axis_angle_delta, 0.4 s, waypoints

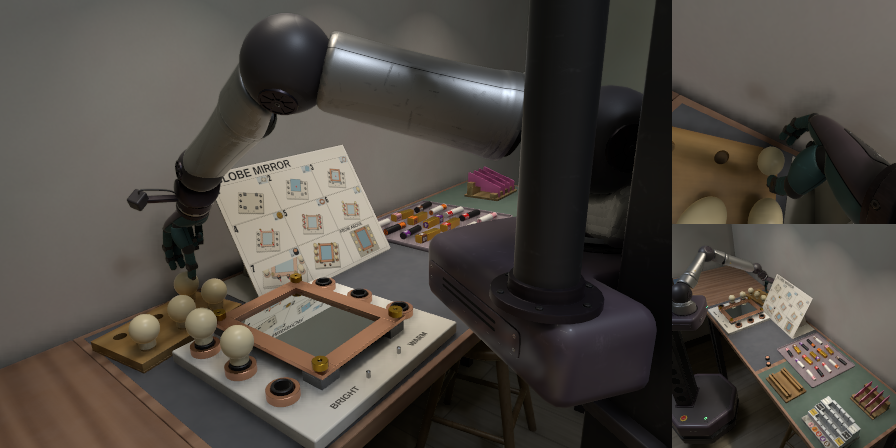R 536 504 87, 0 0 -100, 91 42 0, 57, tips 15 11 124, 24 83 125, 6 82 125, -10 40 66, -21 39 59. Base. Camera -377 410 436, 93 -22 -31, -25 -97 -6

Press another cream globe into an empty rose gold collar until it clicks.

position: -0.2 0.2 -2.6; gripper: 5.7; thumb: 0.0 0.0 0.0; index: 0.0 0.0 0.0; middle: 0.0 0.0 0.0; ring: 0.0 0.0 0.0; little: 0.0 0.0 -0.1
base: 0.0 0.0 0.0
